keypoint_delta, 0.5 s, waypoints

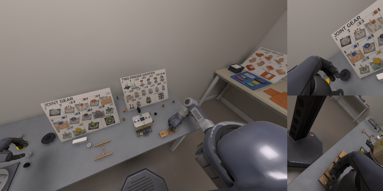R 232 705 331, 0 100 0, -81 0 -58, 14, tips 15 33 124, 23 62 125, 6 62 125, -10 40 65, -21 39 59. L -539 474 120, -9 98 15, 50 17 -85, 25, tips 15 -27 125, 24 -67 126, 6 -67 126, -10 -41 66, -22 -39 60. Base. Head -20 46. Camera 726, 0 72 70, 100 0 0

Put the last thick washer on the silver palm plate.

R500500500489500492511500508t500505499i500498499m500497500r500500495l501500497 L500500500502501496498499504t499500500m500500500r500500500l500500500 B500500500
